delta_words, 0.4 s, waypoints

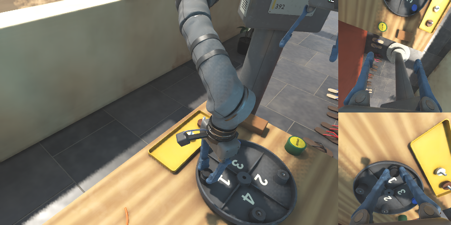R 146 545 377, 0 100 0, -42 0 91, 28. L 427 296 642, 0 100 0, -86 0 51, 124. Camera 1397, 5 66 75, 100 -7 0

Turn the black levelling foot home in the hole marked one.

R right 0 cw 61 close 6 L right 0
